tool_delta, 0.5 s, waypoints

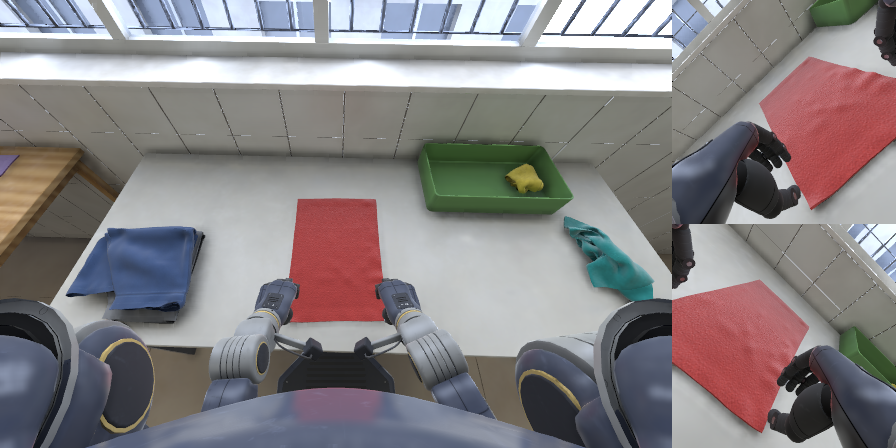R 118 618 154, -1 100 9, -14 -9 99, 31, tips 15 24 124, 21 70 125, 4 70 125, -13 70 122, -28 72 109. L -107 617 154, 1 100 9, -14 9 -99, 31, tips 15 -24 124, 21 -70 125, 4 -70 125, -12 -70 122, -27 -73 110. Base. Head 0 58. Camera 1485, 0 85 53, 100 0 0

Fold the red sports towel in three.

R495481555500501499501t500500500i500500500m500500499l500500500 L513518554500499499501t500500500i500500500m500501500l500500500 B500500500
